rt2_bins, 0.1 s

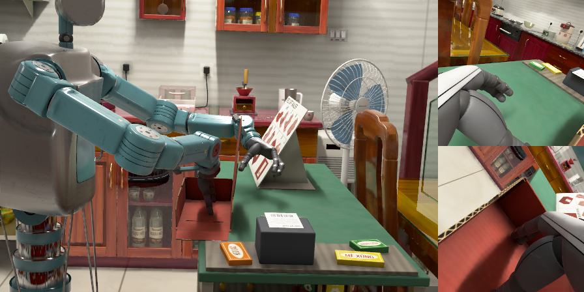R 484 35 14, 19 4 -98, -7 100 2, 96, tips 15 -12 123, 21 107 124, 4 106 125. L 620 140 101, -26 -81 -53, -95 30 0, 88, tips 15 5 124, 22 -98 126, 4 -99 125. Base. Camera 565 -1669 510, -4 98 -19, 100 4 4

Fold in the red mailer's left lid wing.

0 128 128 128 128 128 128 0 128 128 128 128 128 128 128 128 128 124 129 128 128 128 125 26 128 126 128 128 130 128 128 130 128 128 128 128
